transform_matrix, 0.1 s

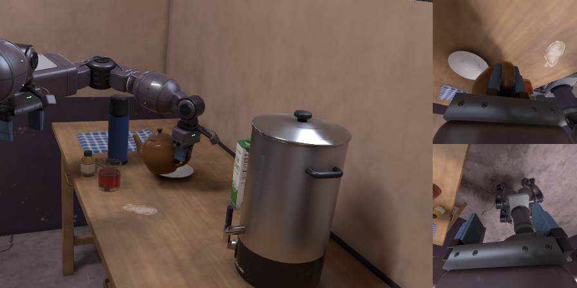R 452 83 1109, 0 0 -100, 0 -100 0, 94. L 684 562 936, -10 3 -99, -24 -97 0, 17. Camera 1237 -794 1506, -29 90 -33, 93 34 10
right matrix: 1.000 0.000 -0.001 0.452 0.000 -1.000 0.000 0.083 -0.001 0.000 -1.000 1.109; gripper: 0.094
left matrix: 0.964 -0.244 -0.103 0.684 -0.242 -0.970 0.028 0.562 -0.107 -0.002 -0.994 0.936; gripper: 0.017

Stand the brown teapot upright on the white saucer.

right matrix: 1.000 -0.001 -0.001 0.451 -0.001 -1.000 0.000 0.083 -0.001 0.000 -1.000 1.109
left matrix: 0.953 -0.238 -0.186 0.682 -0.233 -0.971 0.050 0.615 -0.192 -0.005 -0.981 0.926; gripper: 0.000
